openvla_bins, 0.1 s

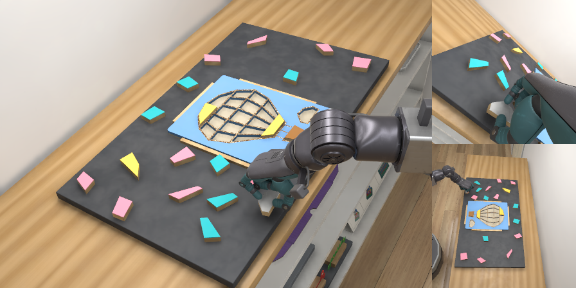R 99 111 1020, 9 73 68, -85 -30 44, 5, tips 18 28 104, 18 66 105, 7 32 75, -8 28 69, -16 31 59. Base. Camera 830, -8 -73 -68

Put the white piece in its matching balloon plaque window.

130 123 131 128 128 128 0 128 128 128 128 128 128 128 128 128 128 128 128 128 128 128 128 128 128
